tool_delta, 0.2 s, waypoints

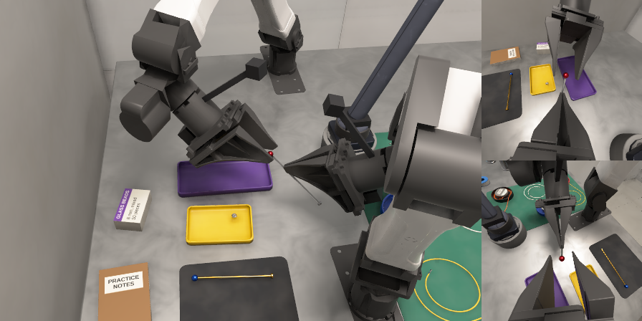R 44 509 509, 68 67 -30, -23 -20 -95, 36. L 82 533 494, -81 55 17, 30 15 94, 2. Camera 635, 0 72 69, 100 0 0

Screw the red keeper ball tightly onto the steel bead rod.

R499499500500499404499 L501500500500501500498
